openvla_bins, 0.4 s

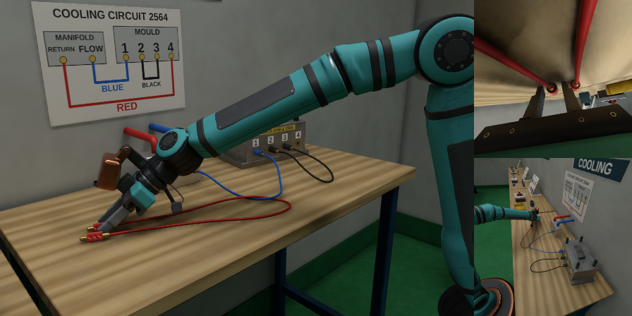R -284 142 820, -72 70 -5, 32 27 -91, 34. Camera 383, -2 -96 -29

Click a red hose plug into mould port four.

128 128 128 128 128 128 0
